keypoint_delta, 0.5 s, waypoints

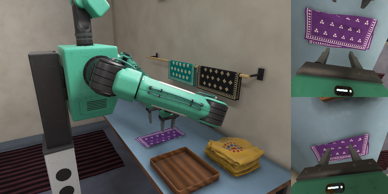R 118 540 1040, -6 99 10, -89 -1 -46, 60. L 53 544 1166, 5 99 -12, -89 -1 -45, 65. Base. Camera 637, -1 31 95, 100 3 0

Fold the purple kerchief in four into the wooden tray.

R489554522501499501501500501 L510553483504499501495499497 B500500500
